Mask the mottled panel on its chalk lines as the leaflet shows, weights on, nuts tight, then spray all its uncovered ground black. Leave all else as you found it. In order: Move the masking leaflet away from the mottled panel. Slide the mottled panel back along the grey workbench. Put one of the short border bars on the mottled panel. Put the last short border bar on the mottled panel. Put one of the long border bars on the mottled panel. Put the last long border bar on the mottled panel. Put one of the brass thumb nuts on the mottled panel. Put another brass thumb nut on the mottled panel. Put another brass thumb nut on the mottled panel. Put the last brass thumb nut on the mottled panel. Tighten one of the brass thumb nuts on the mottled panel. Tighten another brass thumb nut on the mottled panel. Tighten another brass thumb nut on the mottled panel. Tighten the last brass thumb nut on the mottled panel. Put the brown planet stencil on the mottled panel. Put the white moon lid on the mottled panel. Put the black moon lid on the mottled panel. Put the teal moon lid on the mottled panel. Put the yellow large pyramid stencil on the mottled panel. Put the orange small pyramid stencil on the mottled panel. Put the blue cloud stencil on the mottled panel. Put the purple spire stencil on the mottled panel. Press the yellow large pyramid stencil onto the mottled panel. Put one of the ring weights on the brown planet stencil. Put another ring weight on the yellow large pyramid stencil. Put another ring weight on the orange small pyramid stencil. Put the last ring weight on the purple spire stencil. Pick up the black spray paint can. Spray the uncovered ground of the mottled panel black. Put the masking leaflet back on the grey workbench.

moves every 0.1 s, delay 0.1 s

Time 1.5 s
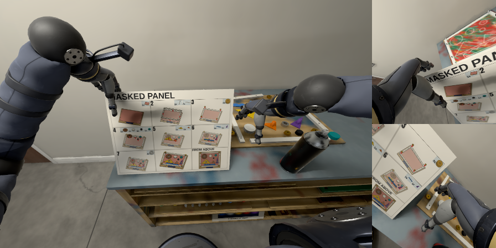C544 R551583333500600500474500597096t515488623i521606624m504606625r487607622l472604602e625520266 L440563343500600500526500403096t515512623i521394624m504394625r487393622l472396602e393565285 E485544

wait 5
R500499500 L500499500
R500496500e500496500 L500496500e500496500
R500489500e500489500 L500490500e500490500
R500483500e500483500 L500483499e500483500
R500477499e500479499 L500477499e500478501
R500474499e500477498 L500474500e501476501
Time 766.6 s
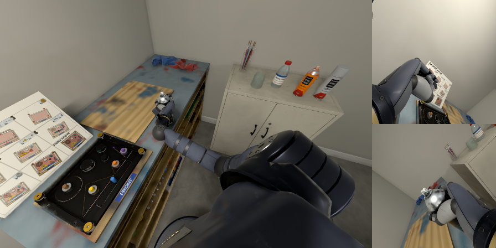C549 R463614396444504583583493556031t511523622i520574624m505565624r488570621l472602603e537627304 L377589219500491600597524502000t521456581i517452625m506457575r490460566l478461560e380529165 E460549

hold
hold
hold
hold
hold
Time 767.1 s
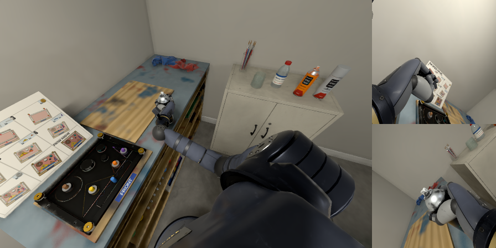C549 R463614396444504583583493556031t511523622i520574624m505565624r488570621l472602603e537627304 L377589219500491600597524502000t521456581i517452625m506457575r490460566l478461560e380529165 E460549

hold
hold
hold
hold
hold
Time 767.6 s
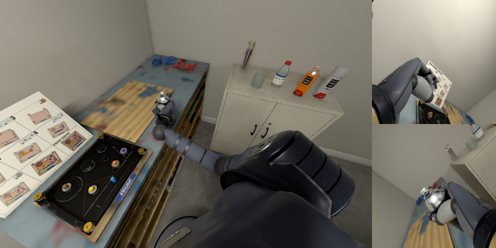C549 R463614396444504583583493556031t511523622i520574624m505565624r488570621l472602603e537627304 L377589219500491600597524502000t521456581i517452625m506457575r490460566l478461560e380529165 E460549

hold
hold
hold
hold
hold
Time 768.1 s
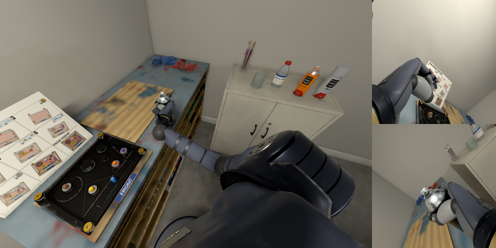C549 R463614396444504583583493556031t511523622i520574624m505565624r488570621l472602603e537627304 L377589219500491600597524502000t521456581i517452625m506457575r490460566l478461560e380529165 E460549

hold
hold
hold
Rt505526493m500498500
hold
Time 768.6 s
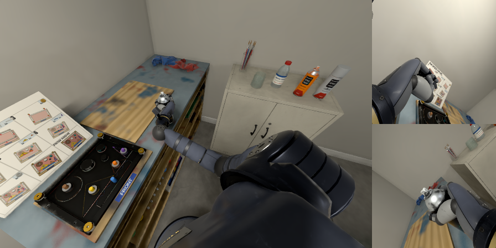C549 R463614396444504583583493556031t511523622i520574624m505565624r488570621l472602603e537627304 L377589219500491600597524502000t521456581i517452625m506457575r490460566l478461560e380529165 E460549

hold
hold
hold
hold
hold
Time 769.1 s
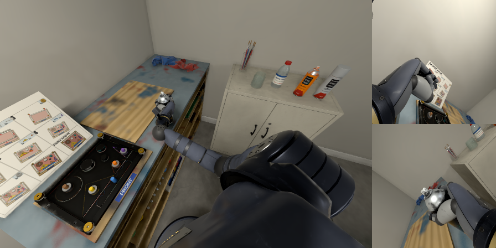C549 R463614396444504583583493556031t511524622i520575624m504566624r488570621l472602603e537627304 L377589219500491600597524502000t521456581i517452625m506457575r490460566l478461560e380529165 E460549

hold
hold
hold
hold
hold
